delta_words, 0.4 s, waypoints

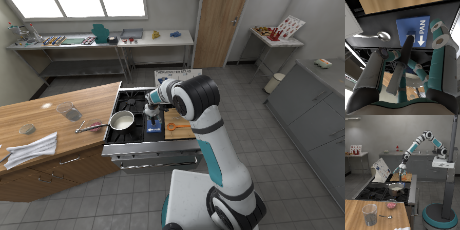R -153 729 569, -18 95 27, -84 0 -54, 24, tips 0 -20 147, 89 -29 145, 12 16 146, -12 16 146, -89 -29 145. Base. Head 8 52. Camera 908, 0 79 61, 100 0 0

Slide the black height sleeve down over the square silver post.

R right 0 open 4t500499500i501500500m501502499r498502499l500500500 B500500500 E499500
